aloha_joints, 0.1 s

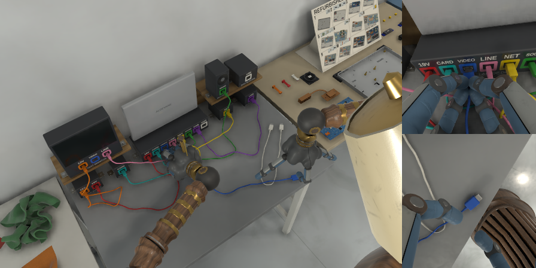R joints 73 81 -112 131 -112 80 81, 476 -316 70, 0 0 -100, -94 34 0, 32, tips 0 -26 163, 146 0 158, 0 26 162, -146 0 158. L joints 30 50 -98 93 -11 -72 -149, 824 15 41, 87 5 -49, 34 -78 52, 5, tips 0 12 179, 13 0 179, 0 -12 179, -13 0 179. Torso joints 352. Base. Camera 87 302 1184, 52 -31 -80, -56 -83 -5
[0.516, 0.878, -1.715, 1.631, -0.185, -1.253, -2.597, 0.03, 0.000, 0.012, 0.179, 0.013, 0.000, 0.179, 0.000, -0.012, 0.179, -0.013, 0.000, 0.179, 1.276, 1.405, -1.953, 2.280, -1.954, 1.399, 1.420, 0.17, 0.000, -0.026, 0.163, 0.146, 0.000, 0.158, 0.000, 0.026, 0.162, -0.146, 0.000, 0.158, 0.352, 0.000, 0.000, 0.000]

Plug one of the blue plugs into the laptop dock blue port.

[0.535, 0.865, -1.706, 1.642, -0.177, -1.231, -2.576, 0.00, 0.000, 0.012, 0.179, 0.012, 0.000, 0.179, -0.012, 0.006, 0.167, 0.008, -0.011, 0.166, 1.276, 1.406, -1.953, 2.281, -1.954, 1.399, 1.420, 0.17, 0.000, -0.026, 0.163, 0.146, 0.000, 0.158, 0.000, 0.025, 0.162, -0.146, 0.000, 0.158, 0.352, 0.000, 0.000, 0.000]
